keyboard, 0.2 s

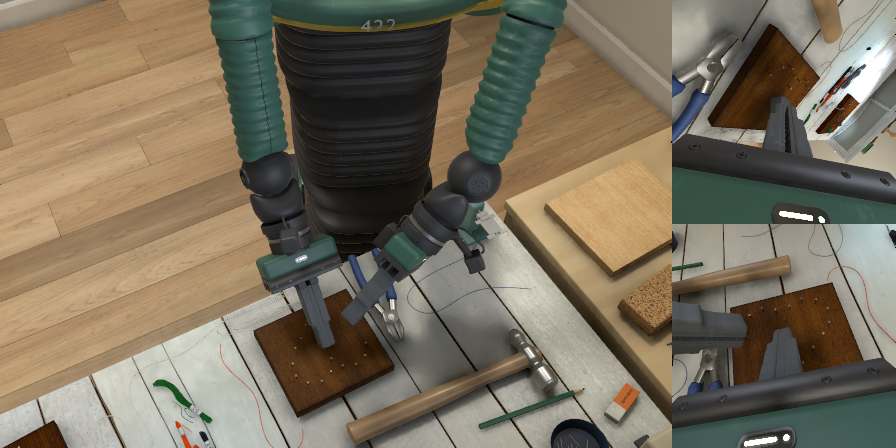R -19 995 541, 31 72 -63, -89 -1 -45, 0. L 24 951 556, -61 68 -40, -34 -68 -65, 2. Camera 1780, 0 80 60, 100 0 0

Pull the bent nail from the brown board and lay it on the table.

R> r11 L> d14 r3 s2 q1 x2
